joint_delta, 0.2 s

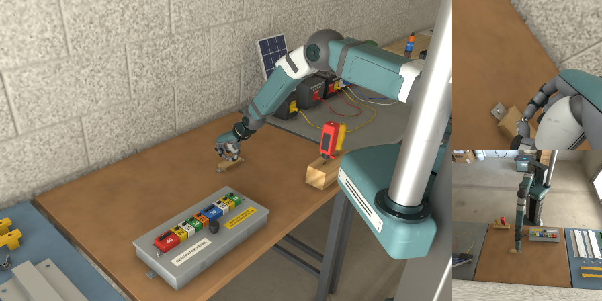R joints -29 76 69 -3 -14, 655 344 851, 10 -11 -99, 76 65 1, 1, tips 18 34 106, 19 57 108, 6 43 69. Torso joints 799. Base. Camera -533 564 1588, 85 -15 -50, -16 -99 2

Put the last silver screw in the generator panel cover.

R482436635433529499t500501499i500499499m500500500 B500500500
